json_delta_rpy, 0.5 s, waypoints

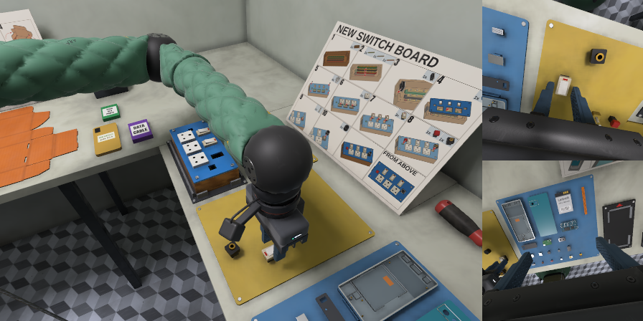R 703 -315 233, 0 0 -100, 0 -100 0, 110. L 601 -19 43, 0 0 -100, -3 100 0, 30. Base. Camera 459 -242 489, 28 69 -67, 90 -42 -6

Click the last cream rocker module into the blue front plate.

{"right": {"position": {"x": -0.1, "y": -0.3, "z": 0.0}}, "left": {"position": {"x": -0.6, "y": 1.6, "z": 0.3}}}
